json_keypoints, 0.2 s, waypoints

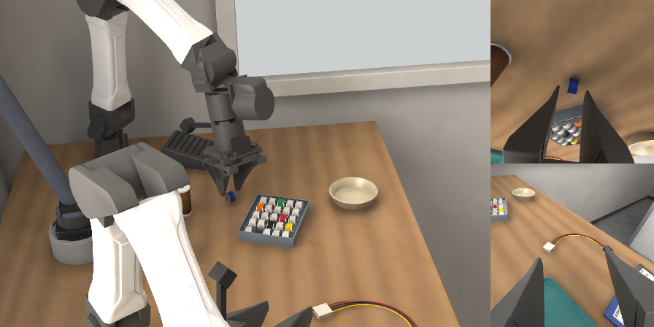R 289 -380 127, 77 59 -23, 63 -69 35, 75. L 277 84 31, 9 -24 -97, 92 39 -1, 31. Camera 144 -1192 859, 11 85 -52, 99 -16 -5
{"right": {"points": [196.6, -450.5, 154.8, 259.4, -346.9, 110.4, 319.5, -412.5, 143.6]}, "left": {"points": [265.4, 112.7, 146.5, 299.9, 93.6, 30.4, 253.2, 74.1, 30.7]}}

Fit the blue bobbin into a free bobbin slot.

{"right": {"points": [196.5, -450.6, 154.8, 259.3, -347.0, 110.4, 319.4, -412.6, 143.6]}, "left": {"points": [266.3, 112.4, 143.3, 290.7, 89.6, 27.0, 263.2, 77.9, 27.4]}}
